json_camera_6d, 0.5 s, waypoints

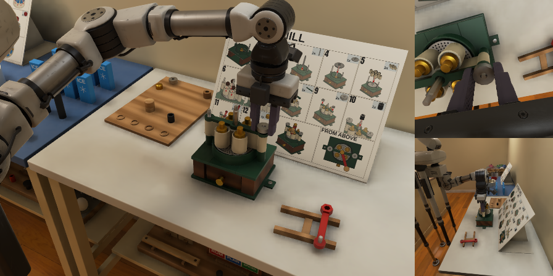R 116 -24 849, 1 80 60, 87 29 -41, 27. Base. Camera 645, -1 -80 -60
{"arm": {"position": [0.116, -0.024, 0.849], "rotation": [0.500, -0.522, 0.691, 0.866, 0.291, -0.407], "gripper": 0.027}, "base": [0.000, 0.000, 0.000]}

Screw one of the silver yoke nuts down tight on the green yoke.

{"arm": {"position": [0.116, -0.025, 0.849], "rotation": [0.999, 0.008, -0.033, -0.031, 0.599, -0.800], "gripper": 0.000}, "base": [0.000, 0.000, 0.000]}
